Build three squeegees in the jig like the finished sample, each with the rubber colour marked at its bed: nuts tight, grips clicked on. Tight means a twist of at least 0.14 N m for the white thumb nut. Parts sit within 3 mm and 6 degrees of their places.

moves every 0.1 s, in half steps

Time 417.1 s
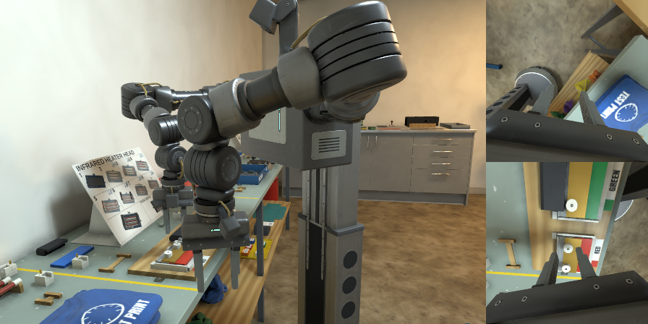C511 R451596478500600500599500515035e417501521 L491585383500600500401500486048e539491357

R471478548501428498540
R469490552501426498531
R468490554501424498500
R469492552503424499500
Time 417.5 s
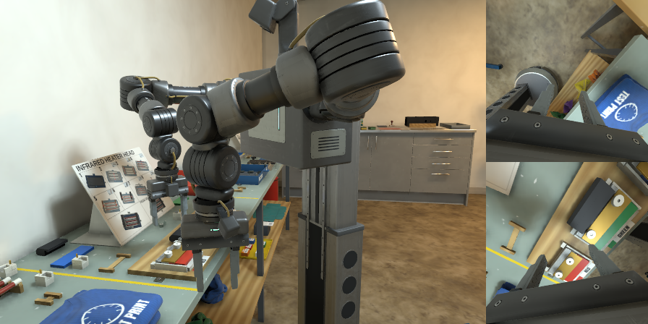C511 R445592488501600500578499562080e412496532 L491585383500600500401500486048e539491357

R469492552503424499500e489478548
R469492552503424499500e487476551
R469492552503424499500e490480550
R467492551503422499500e488482554
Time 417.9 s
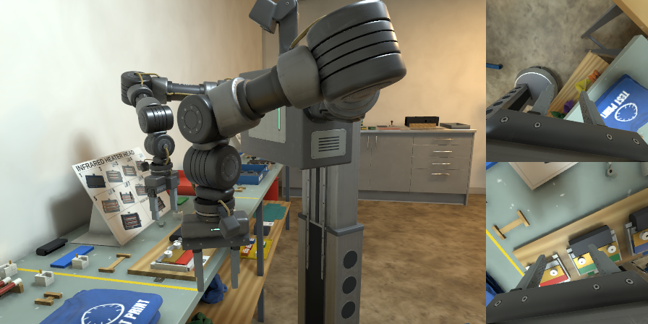C511 R438591499501600502535498594080e410492542 L491585383500600500401500486048e539491357

R468494554503424499500e492486554
R467490551502424501500e493484552
R469492552502424501500e495486553
R468490549502424501500e496484556
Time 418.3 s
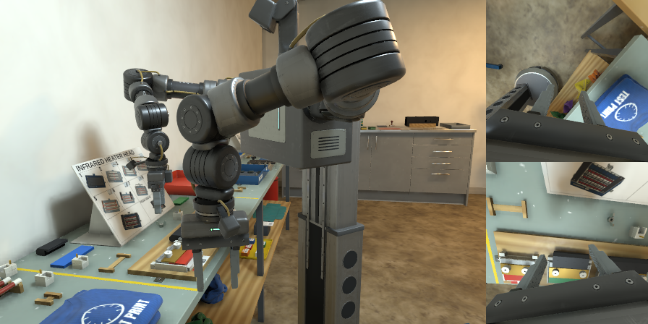C511 R432589509499600504481496598080e409489554 L491585383500600500401500486048e539490357

R469494552502424501500e499488559
R467492551502424501500e500488562
R467492551502424501500e501490563
R467490551502424501500e504490562
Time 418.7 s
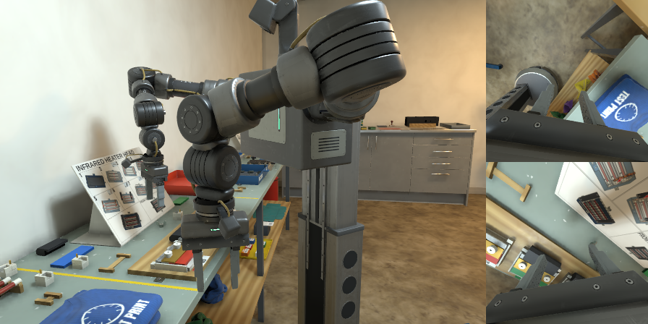C511 R425587520497600503433495574080e409487566 L491585383500600500401500486048e539491357

R469492552502424501500e506492562
R467492551501424503500
R467492551501422503500
R471492548501428503500
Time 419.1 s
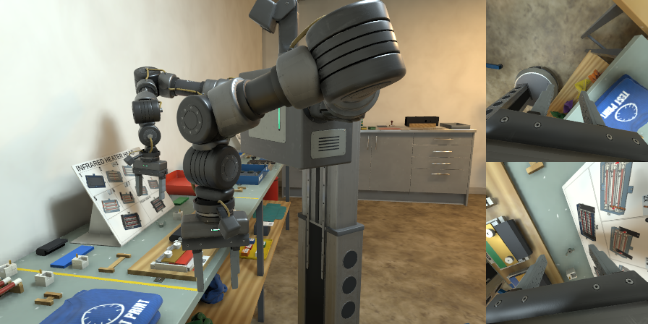C511 R418586530494600501404494528080e410486580 L491585383500600500401500486048e539491357

R472492544501434503500
R478494534500446500500
R484496524500460500500
R491498514500478500500e507496519
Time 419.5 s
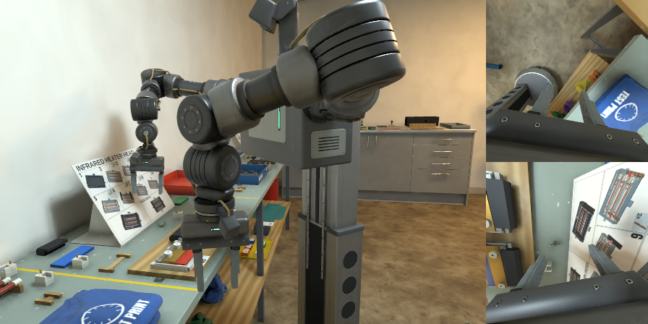C511 R414584538493600499401493489080e413486591 L491585383500600500401500486048e539491357

hold
R498498499502498501500
R500500500
R500500500
